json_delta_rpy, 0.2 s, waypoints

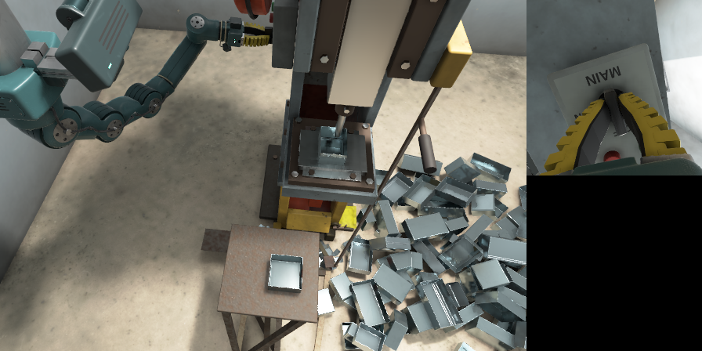R 474 513 402, 97 15 -17, -15 99 5, 11. Camera 557 -499 1109, -5 54 -84, 99 10 1

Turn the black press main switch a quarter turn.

{"arm": {"position": {"x": 0.9, "y": 1.1, "z": 0.7}, "rotation": {"roll": 21.3, "pitch": 4.1, "yaw": -2.9}, "grip": 0.05}}
